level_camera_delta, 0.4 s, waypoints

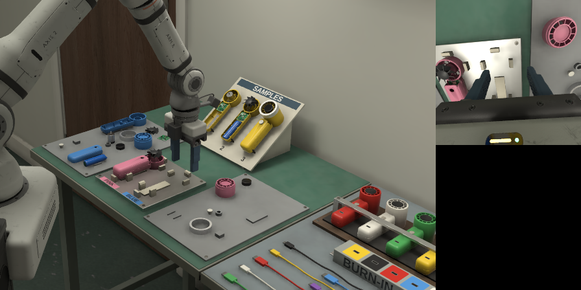R -62 871 1619, -1 100 0, 67 0 -74, 63. Base. Camera 942, 1 45 89, 100 -2 0

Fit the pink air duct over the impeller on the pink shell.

R604515465500500499500 B500500500
